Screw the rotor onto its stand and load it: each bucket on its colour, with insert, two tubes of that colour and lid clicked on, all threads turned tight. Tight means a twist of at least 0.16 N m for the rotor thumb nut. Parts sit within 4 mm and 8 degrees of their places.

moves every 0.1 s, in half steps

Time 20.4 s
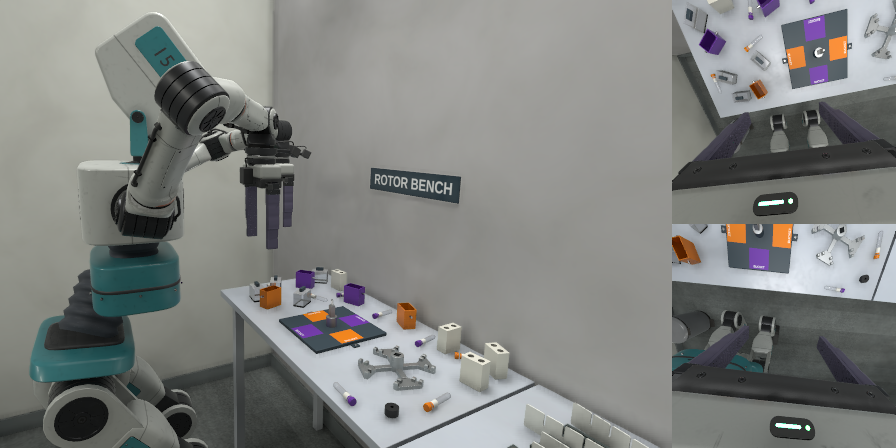C510 R457554490500600500548500413128e445483416 L457557567500600500549500413128e398502613

hold
B500500495
B500500482
L501500498 B500500464
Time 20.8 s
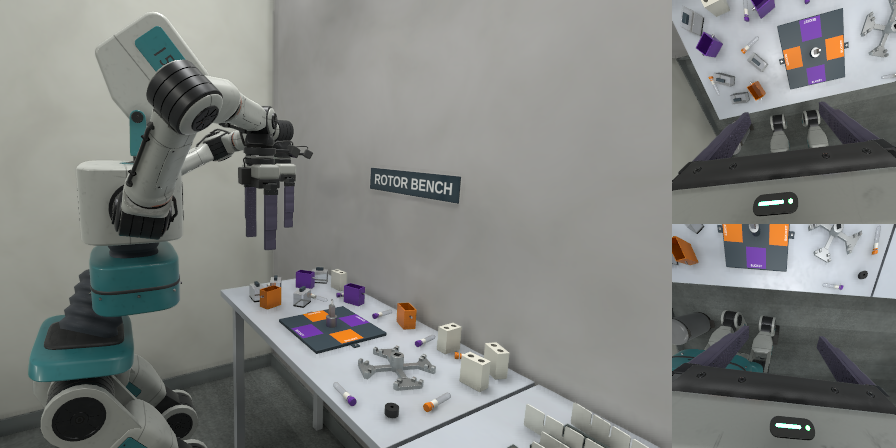C510 R457554486500600500545500411128e443483414 L459557563500600500545500411128e401502612

B500500450
R499500497 B500500441
R499500497 L501500498 B500500438
B500500440
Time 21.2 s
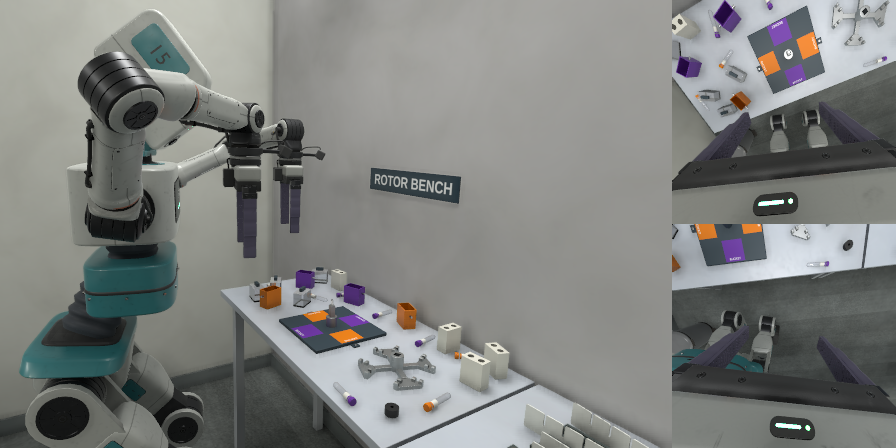C510 R452554470500600500528500404128e426483401 L468557545500600500529500404128e419502604

B500500448
B500500461
L499500502 B500500478
R501500503 B503500494
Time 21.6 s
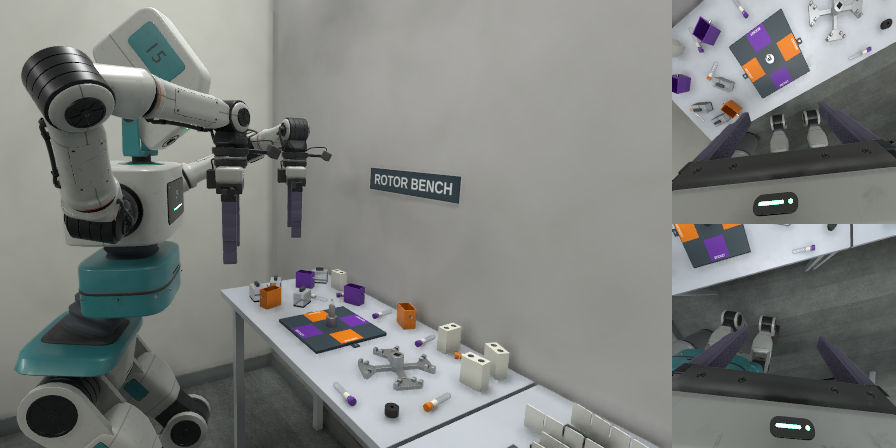C510 R448554461500600501518500402128e413483395 L471557534500600500519500402128e431502596

L500500504 B513500501
B527500501
B540500500
B550500500
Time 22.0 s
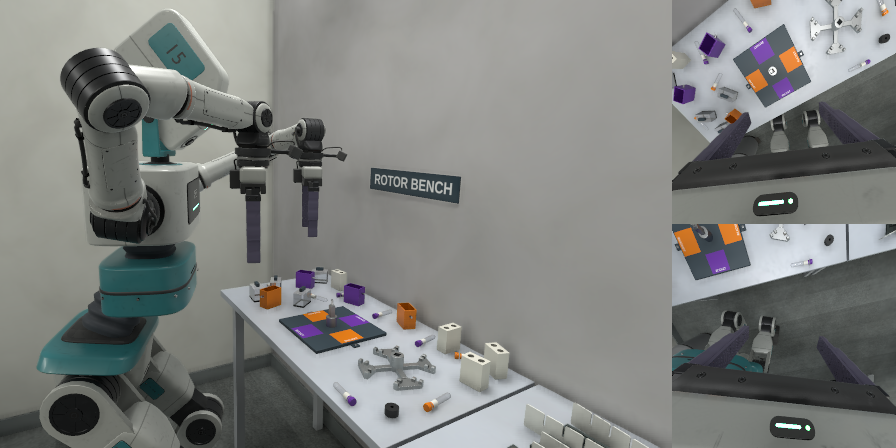C510 R461554464500600500519500402128e423483397 L485557538500600500519500402128e441502599

B556500499
B557500499
B554500499
B547500500
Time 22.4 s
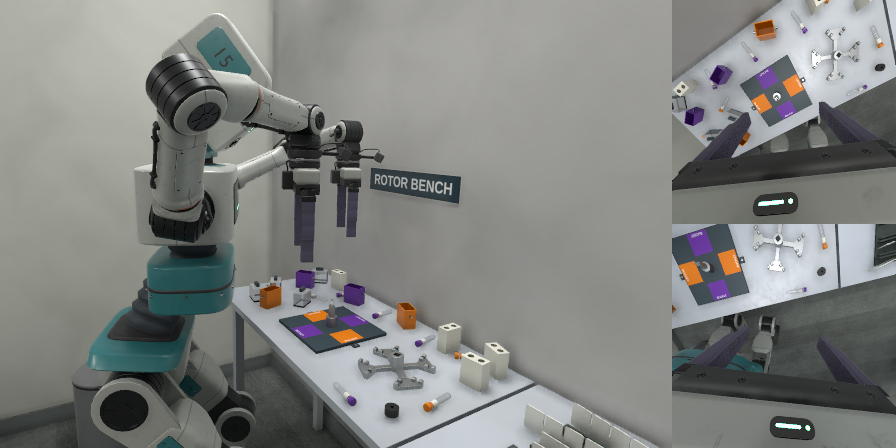C510 R486554469500600500518500402128e448483401 L509557542500600500519500402128e466502603

B536500500
B522500500
B508500501
B502500510
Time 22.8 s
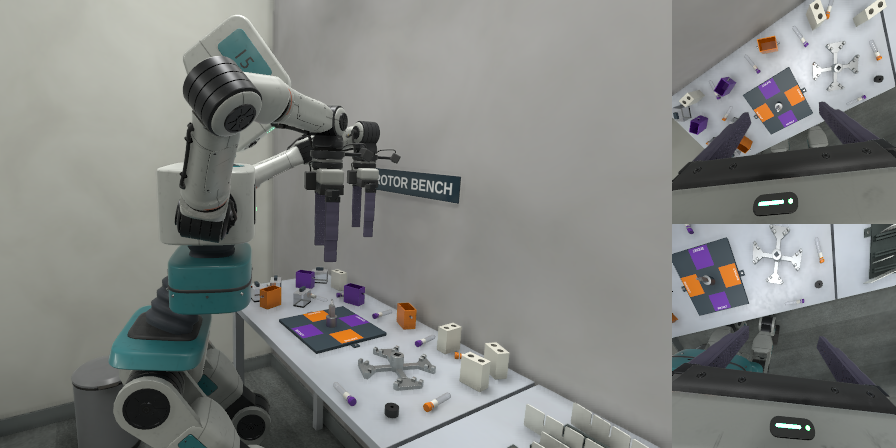C510 R494554470500600500519500402128e459483404 L517557544500600500519500402128e477502605

B505500526
R503500503 B511500542
L503502503 B515501554
R501500503 B517501562
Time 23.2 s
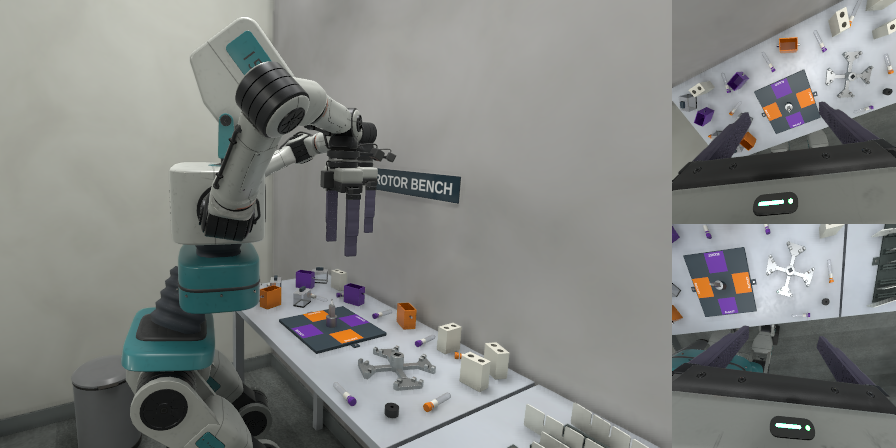C510 R504554484500600500532500405128e475483411 L517557560500600500533500405128e469502613

B518501565
L499500502 B518501563
B516501557
B512501546
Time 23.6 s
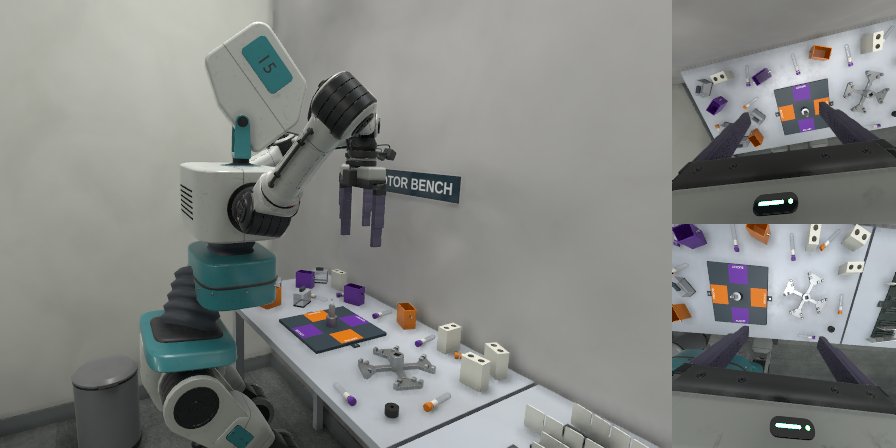C510 R515554504500600500549500413128e501482428 L513557581500600500550500413128e456502625

L499500497 B508500530
R499500497 B503500513
R500500496 L501500496
hold
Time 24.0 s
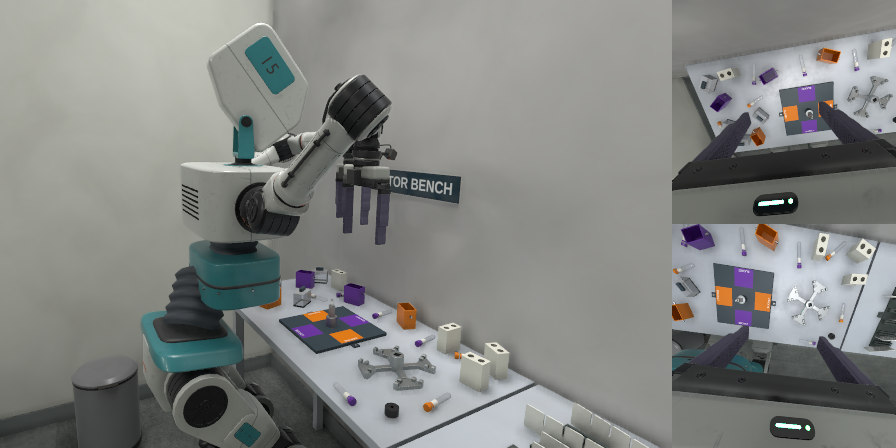C510 R516554508500600500553500415128e508483433 L512557585500600500553500415128e451502628

hold
hold
hold
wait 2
R503500499500502500500
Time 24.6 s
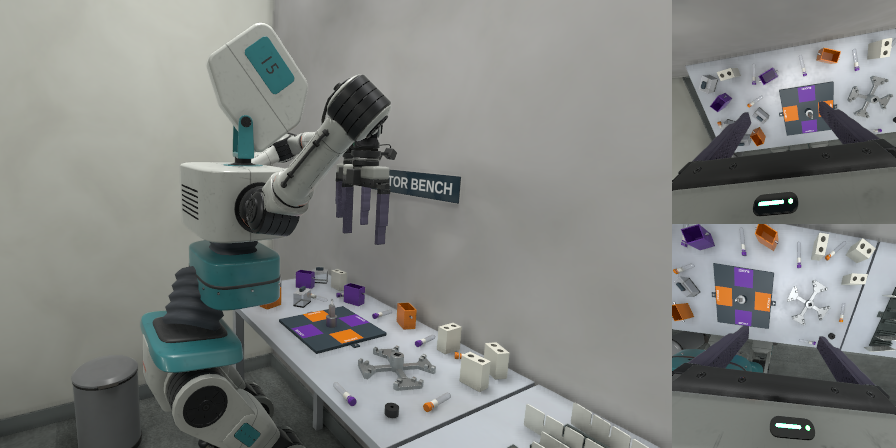C510 R516554508500600500552500415128e508483433 L512557585500600500553500415128e452502628

R507500494501504498500
R510498489501508498500
R514498486503512499500e488504485
R520498482503516497500e484504479
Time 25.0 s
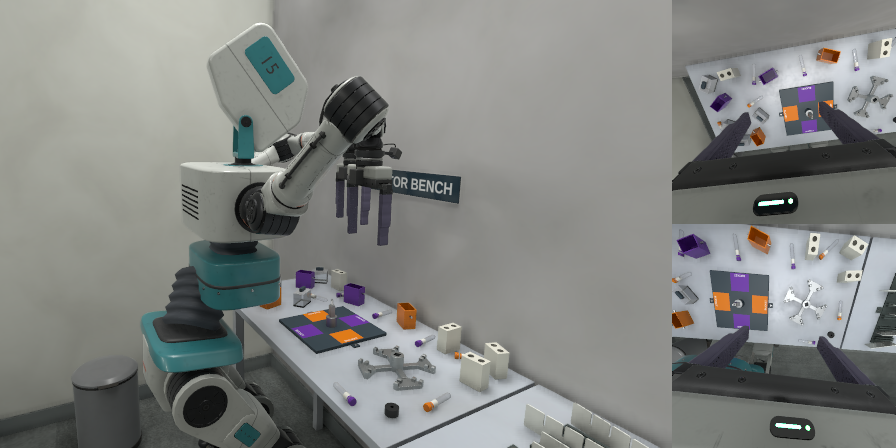C510 R519553505501600502546501411128e506484431 L512557585500600500553500415128e452502628

R524498477503520497500e483508477
R525500473503522497500e482512474
R526500469505524498500e481518470
R528502465505526498500e480520467
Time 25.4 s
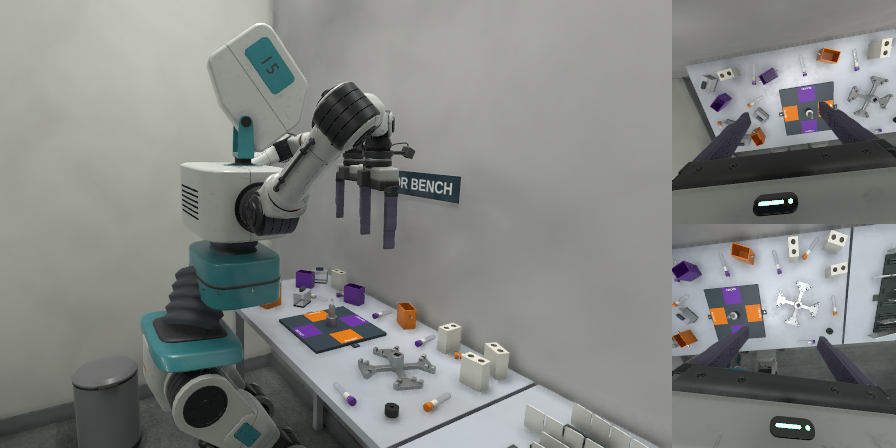C510 R525553499503600505529504404128e503487424 L512557585500600500553500415128e452502628

R529504462505530498500e478522466
R527508461506532500500e479528464
R525510460508532501500e480532463
R523514462508532501500e482536463
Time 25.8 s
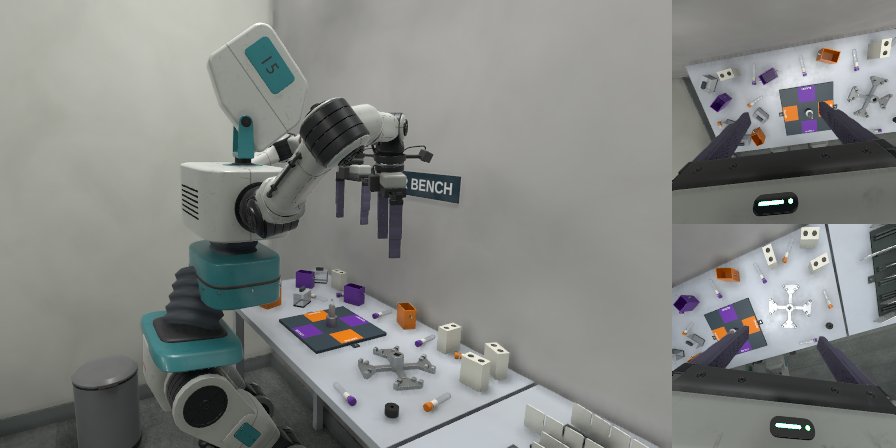C510 R531555490505599510505510401128e498494416 L512557585500600500553500415128e452502628

R520520463508530503500e485540467
R519524466509530505500
R515528471509530505500
R511532476508528507500e496550477
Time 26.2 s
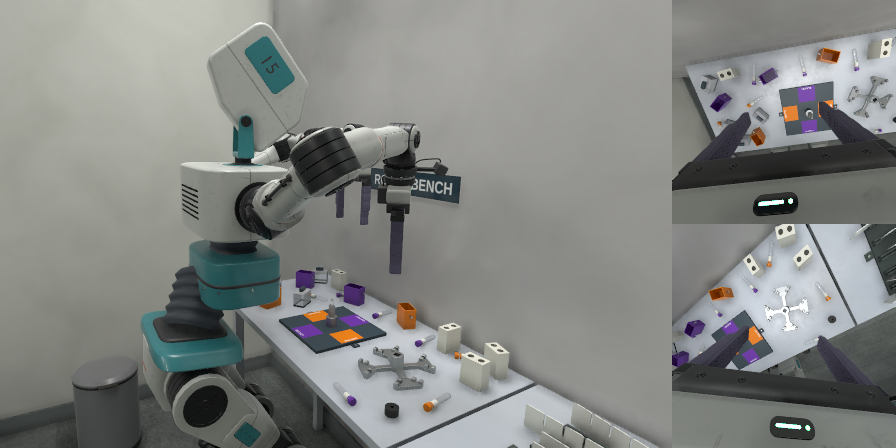C510 R535561483504599517482517403128e495504408 L512557585500600500553500415128e452502628

R511536483507526509500e503556480
R508540490507524509500e507554486
R505540498507522511500e512552490
R503540503505518510500e519554494
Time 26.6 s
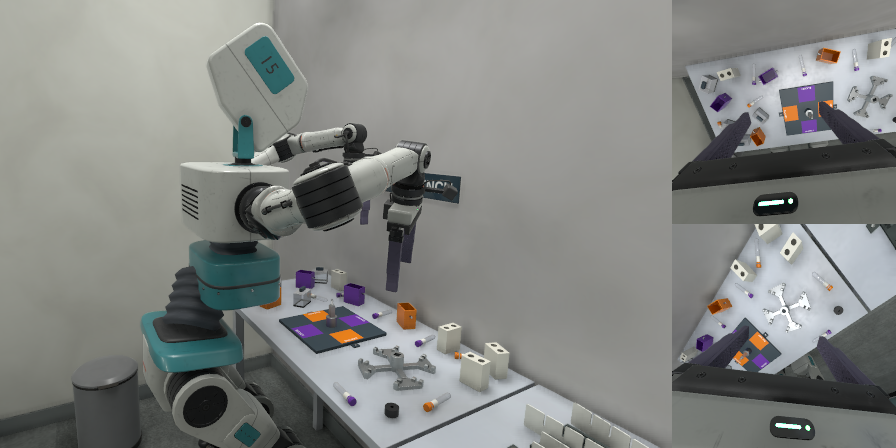C510 R536570482499597523463521409128e496516405 L512557585500600500553500415128e452502628

R501542509503516510500e523554500
R499542515501512509500e525548503
R499538519499510508500e531540509
R501536522497510508500e536538513
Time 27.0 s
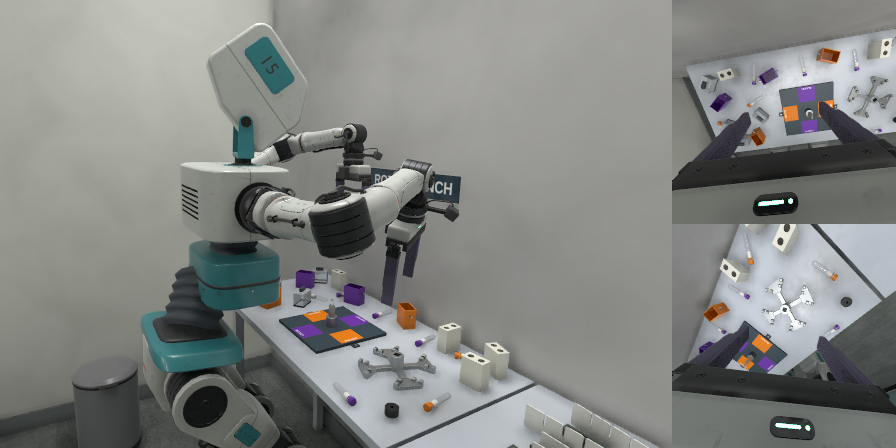C510 R536578485494597523453518413128e502527405 L512557585500600500553500415128e452502628

R500534523497508508500e535530515
R498530523496506505500e534522517
R499526521493504502500
R501524520491504501500
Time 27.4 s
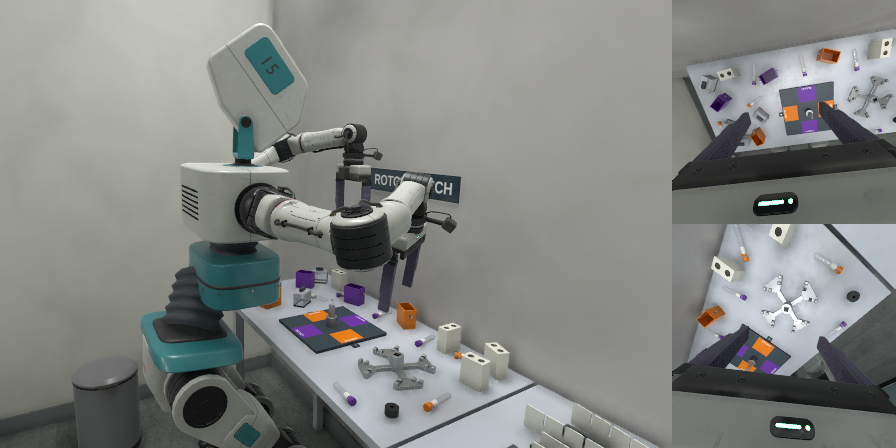C510 R536585490492598519449513415128e509532409 L512557585500600500553500415128e452502628

R502522518491504501500e532508523
R503520514490502498500e528498521 Le497496501
R503516510489502496500e525496520
R508512507489502496500e526492522 Le498500499
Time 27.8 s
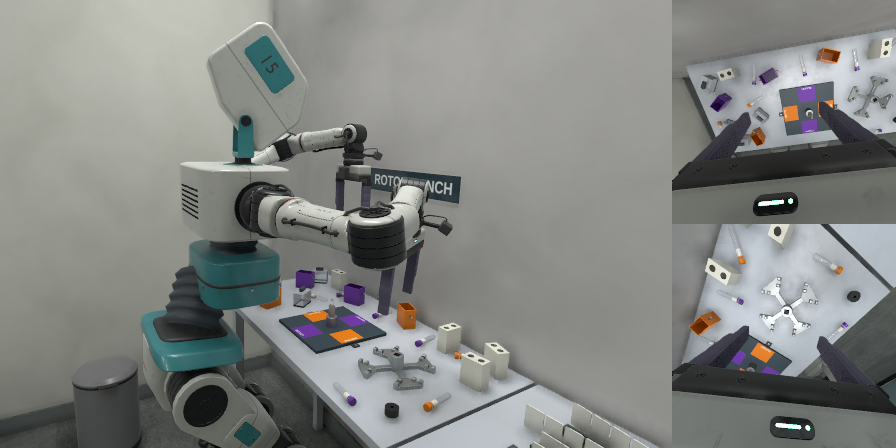C510 R537589493494599512447507415128e516533414 L512557585500600500553500415128e452501628

R507512505489502496500e522490521
R508510503491504495500e517490517 Le498498499
R506508500491502495500e512490513
R506504500491502495500e512488513
